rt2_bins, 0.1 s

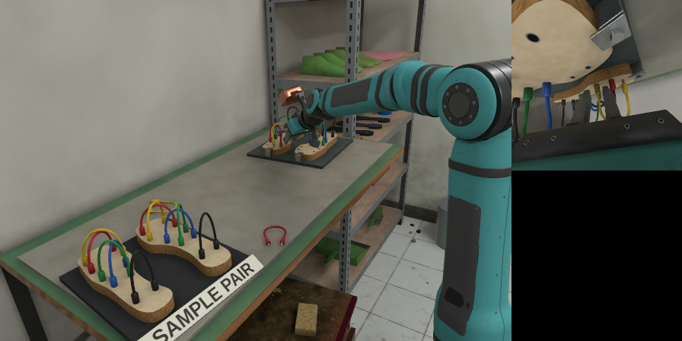R 703 -395 68, 70 -28 -66, 36 93 0, 22. Camera 47 670 490, 56 -73 -39, -81 -58 -6

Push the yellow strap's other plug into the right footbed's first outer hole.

0 127 133 129 129 133 116 204
